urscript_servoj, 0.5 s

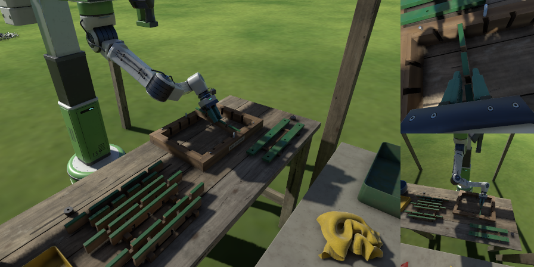R joints 3 67 -121 110 24 -94 -54, 730 327 69, 63 -3 -78, -5 -100 0, 24. Torso joints 553. Base. Camera 1451 -672 748, -55 65 -53, 77 63 -2
servoj([0.0536, 1.1744, -2.1060, 1.9148, 0.4213, -1.6358, -0.9492])
rq_move(190)
set_torso([0.553])
set_base([0.000, 0.000, 0.0000])

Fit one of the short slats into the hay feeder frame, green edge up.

servoj([0.0531, 1.1724, -2.1081, 1.9118, 0.4181, -1.6327, -0.9479])
rq_move(255)
set_base([0.000, 0.000, -0.0004])
